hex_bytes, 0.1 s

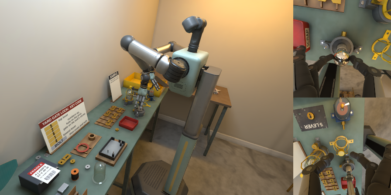R 118 642 1460, 1 100 -1, 93 -1 -37, 42, tips 0 -31 145, 23 103 129, 0 29 146, -23 103 129. L 70 713 1269, 0 100 0, 24 0 97, 41, tips 0 29 145, 23 -93 137, 0 -30 147, -23 -96 135. Base. Camera 824, 8 46 89, 99 -16 0

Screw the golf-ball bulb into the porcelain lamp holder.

800800800800800800A9C8008008008008008008008008008008008007F880480080680BA86CB6800800800800800800800800800800800800800800800
